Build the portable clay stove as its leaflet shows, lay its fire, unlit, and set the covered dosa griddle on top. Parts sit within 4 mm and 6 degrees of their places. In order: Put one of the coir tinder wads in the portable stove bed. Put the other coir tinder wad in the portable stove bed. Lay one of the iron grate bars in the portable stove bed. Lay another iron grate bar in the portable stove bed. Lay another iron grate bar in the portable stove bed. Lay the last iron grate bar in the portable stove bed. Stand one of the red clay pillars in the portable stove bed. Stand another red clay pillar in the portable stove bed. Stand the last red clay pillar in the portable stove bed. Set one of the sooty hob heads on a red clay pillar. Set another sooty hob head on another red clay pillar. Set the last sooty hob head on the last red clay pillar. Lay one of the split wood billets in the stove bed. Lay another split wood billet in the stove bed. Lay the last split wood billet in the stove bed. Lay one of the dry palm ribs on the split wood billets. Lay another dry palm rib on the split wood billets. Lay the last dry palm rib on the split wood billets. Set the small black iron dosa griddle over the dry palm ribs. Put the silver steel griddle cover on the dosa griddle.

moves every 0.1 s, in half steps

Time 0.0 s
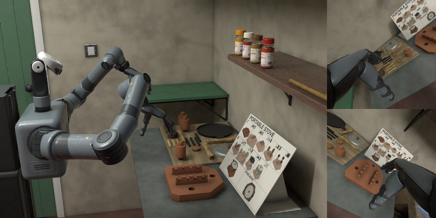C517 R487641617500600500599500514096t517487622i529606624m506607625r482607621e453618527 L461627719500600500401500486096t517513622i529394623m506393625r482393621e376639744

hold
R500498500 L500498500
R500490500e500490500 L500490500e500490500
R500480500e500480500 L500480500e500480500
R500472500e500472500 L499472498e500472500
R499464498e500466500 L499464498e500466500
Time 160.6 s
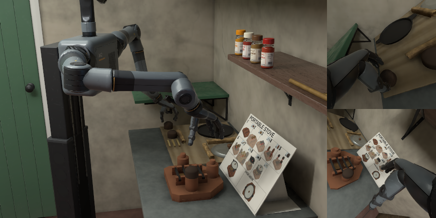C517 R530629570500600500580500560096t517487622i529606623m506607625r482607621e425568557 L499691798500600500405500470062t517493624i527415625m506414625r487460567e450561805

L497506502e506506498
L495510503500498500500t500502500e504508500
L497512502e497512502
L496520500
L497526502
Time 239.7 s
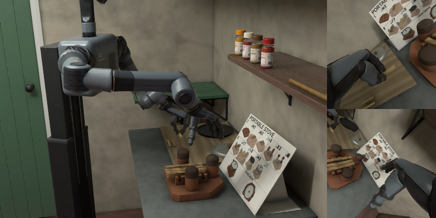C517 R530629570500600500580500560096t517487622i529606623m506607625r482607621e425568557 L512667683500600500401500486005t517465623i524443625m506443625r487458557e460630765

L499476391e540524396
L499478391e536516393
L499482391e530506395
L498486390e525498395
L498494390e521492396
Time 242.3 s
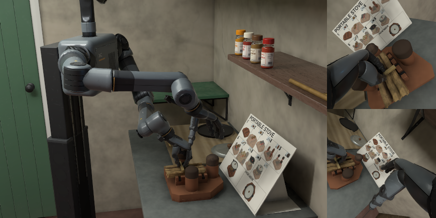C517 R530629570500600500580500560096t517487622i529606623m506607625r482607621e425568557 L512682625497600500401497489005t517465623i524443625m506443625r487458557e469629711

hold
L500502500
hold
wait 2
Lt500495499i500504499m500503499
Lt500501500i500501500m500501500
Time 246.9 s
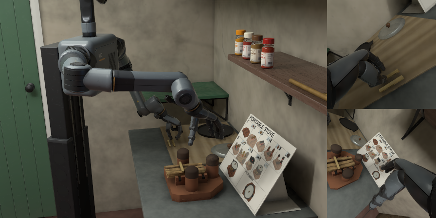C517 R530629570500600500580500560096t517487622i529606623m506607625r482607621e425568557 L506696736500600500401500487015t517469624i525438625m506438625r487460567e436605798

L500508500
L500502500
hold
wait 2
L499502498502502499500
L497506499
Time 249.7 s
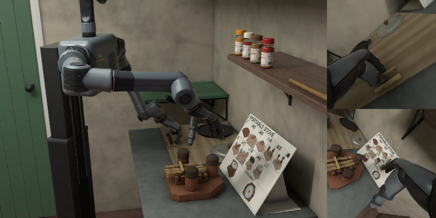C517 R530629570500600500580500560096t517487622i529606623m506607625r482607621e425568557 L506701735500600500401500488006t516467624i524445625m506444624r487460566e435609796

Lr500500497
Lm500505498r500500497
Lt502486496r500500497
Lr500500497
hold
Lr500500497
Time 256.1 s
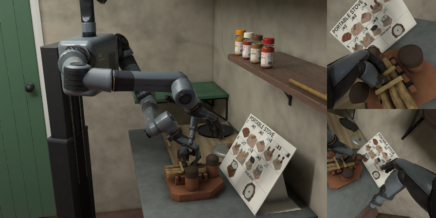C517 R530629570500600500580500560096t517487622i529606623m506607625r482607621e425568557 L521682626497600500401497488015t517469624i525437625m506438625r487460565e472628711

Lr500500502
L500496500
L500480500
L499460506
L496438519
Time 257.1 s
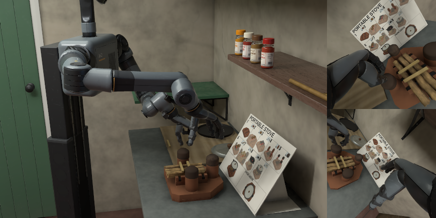C517 R530629570500600500580500560096t517487622i529606623m506607625r482607621e425568557 L517665649498600499401497488015t517469624i525437625m506438625r487460566e471632730

L479512607e469512599
L479520604e466504598
L478526602e462498599
L480526601502500499500e459490598
L481528603e456482598
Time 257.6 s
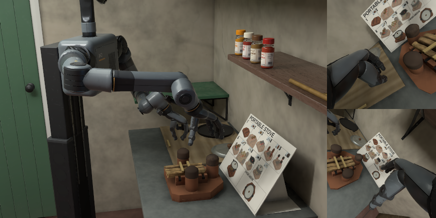C517 R530629570500600500580500560096t517487622i529606623m506607625r482607621e425568557 L511671677499600499401498488015t517469624i525437625m506438625r487460566e461633758

L481528603e455472596
L480528601502498499500e454462594
L480528601e453454590
L480528601e453446585
L480528601502500499500e455436582
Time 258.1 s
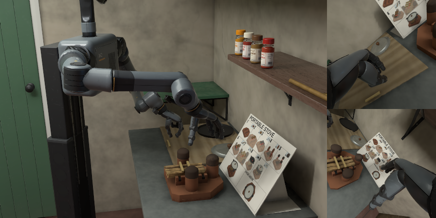C517 R530629570500600500580500560096t517487622i529606623m506607625r482607621e425568557 L505679705499600500401499487015t517469624i525437625m506438625r487460566e448622783

L480528601501500497500e460430574
L482530600e461426566
L481534596e467430552
L482540590e473438539
L485546569e476464522
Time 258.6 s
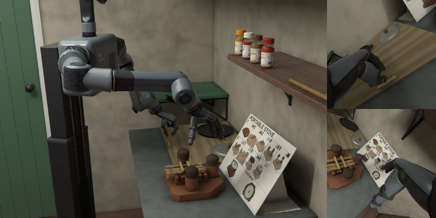C517 R530629570500600500580500560096t517487622i529606623m506607625r482607621e425568557 L500688730500600500401500487015t517469624i525437625m506438625r487460566e438603799

L492548546e485490507
L495542522e493508497
L499530506e496514493
L500516500e498510494
hold
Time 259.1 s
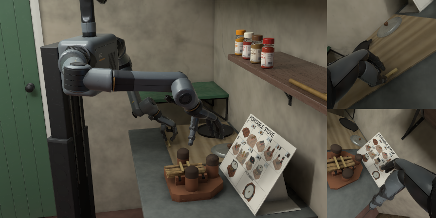C517 R531629570500600500580500560096t517487622i529606623m506607625r482607621e425568557 L499697734500600500401500487015t517469624i525437625m506438625r487460566e436603799

hold
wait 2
L498504501
L498508501
L497512499
L498514501
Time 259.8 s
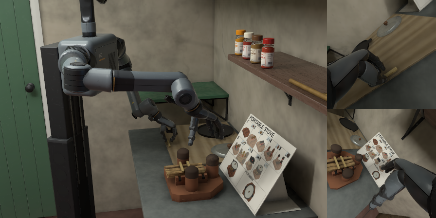C517 R530629570500600500580500560096t517487622i529606623m506607625r482607621e425568557 L499698734500600500401500487015t517469624i525437625m506438625r487460566e436604798

L500516500
L500514500
L500512500
L498508501
L498504501
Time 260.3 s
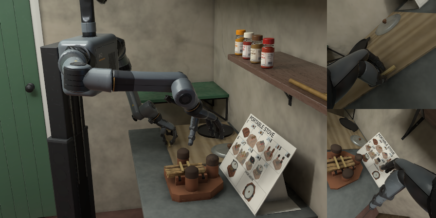C517 R530629570500600500580500560096t517487622i529606623m506607625r482607621e425568557 L499702735500600500401500487015t517469624i525437625m506438625r487460566e435606797

L500502500
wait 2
Lt500496500i500503500m500503500
Lt500494500i500505500m500506500
Lt500494500
Lt500494500i499506500m500506500
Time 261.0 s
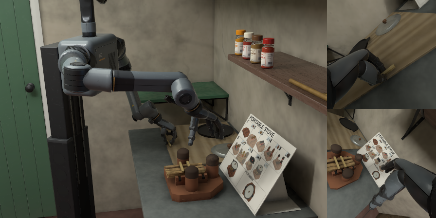C517 R530629570500600500580500560096t517487622i529606623m506607625r482607621e425568557 L499702734500600500401500487008t517465624i525440625m506442625r487460566e435606797

L498504501500500500500t500497499i500502499m500502499
Lt501492497i500504498m500504498r500500499
Lt501488496i500505498m500505497r500500497
Lt502487495i500506498m500506497
L498502501r500500497
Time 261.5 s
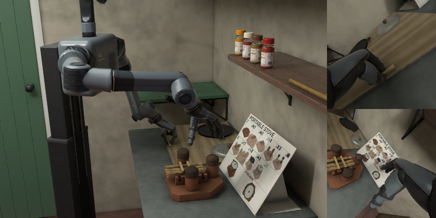C517 R530629570500600500580500560096t517487622i529606623m506607625r482607621e425568557 L499702734500600500401500487006t517464624i525441625m506443625r487460565e435606797

Lr500500497
Lt501488496r500500497
hold
Lr500500497
L500500500
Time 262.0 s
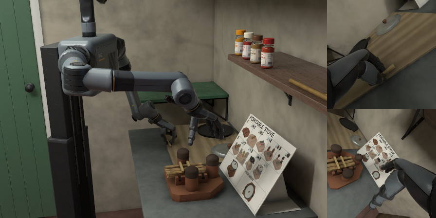C517 R530629570500600500580500560096t517487622i529606623m506607625r482607621e425568557 L499702735500600500401500487005t517464623i525441625m506443625r487460559e435606797

L500482500
L502458496r500499498
L513434480e518476512
L527420461e529488505
L538424442r500498499e537512490
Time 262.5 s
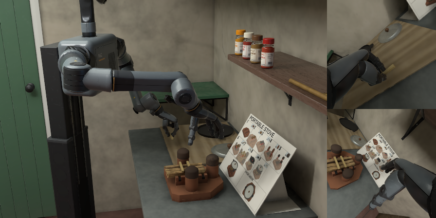C517 R530629570500600500580500560096t517487622i529606623m506607625r482607621e425568557 L502687729500600500401500487005t517464623i525441625m506443625r487459557e438602799

L548436426e545536473
L554448417e551554457
L553458413e557562444
L551466410e559562433
L548470405e561558422
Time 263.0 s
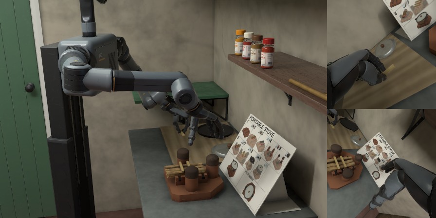C517 R530629570500600500580500560096t517487622i529606623m506607625r482607621e425568557 L517674706500600500401500487005t517464623i525441625m506443625r486457556e452616787

L546476401e562552415
L542480399e559544411
L536480398e556536406
L530482395e552526404
L524484394e548518402
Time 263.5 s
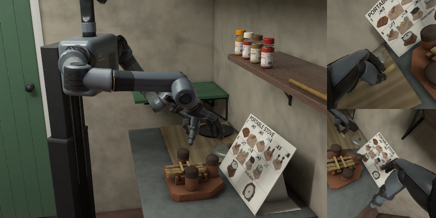C517 R531629570500600500580500560096t517487622i529606623m506607625r482607621e425568557 L526670681500600501401500487005t517464623i525441625m506443625r486457556e468627762

L517484391e543510401
L511484393e536504401
L506484391e528498401
L501488392498500501500e523494399
L499494391e517488401
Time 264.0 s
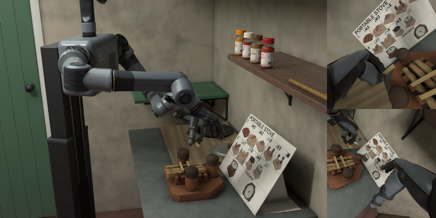C517 R530629570500600500580500560096t517487622i529606623m506607625r482607621e425568557 L530666651500600501401500487005t517464623i525441625m506443625r486457556e478628734

L495508393e508484402
L494522402e501482409
L495540427e494486432
L497552454e490492459
L498548482
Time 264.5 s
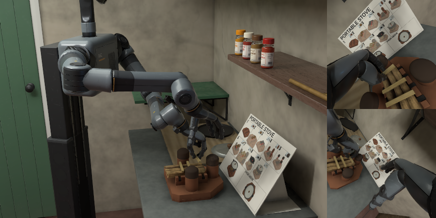C517 R530629569500600500580500560096t517487622i529606623m506607625r482607621e425568557 L529675627500600501401500487005t517464623i525441625m506443625r486457556e479624712

L501534497
L499518503
hold
hold
hold
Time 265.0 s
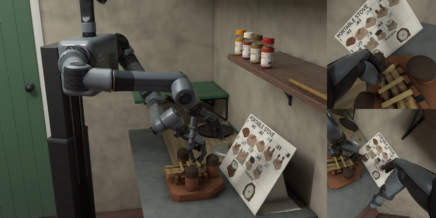C517 R530629570500600500580500560096t517487622i529606623m506607625r482607621e425568557 L529678627500600500401500487005t517464623i525441625m506443625r486457556e477624711

hold
hold
L501504502499508503500
L503506501500514504500
L502510499
L500512500
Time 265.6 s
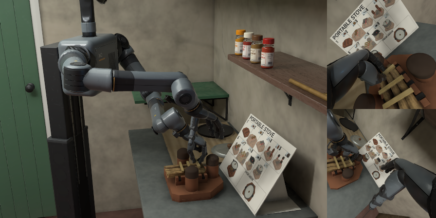C517 R530629570500600500580500560096t517487622i529606623m506607625r482607621e425568557 L529679628498600500400498493005t517464623i525441625m506443625r486457556e478624712

L498512501500502500500
L500510500
L501510502
L500508500
hold
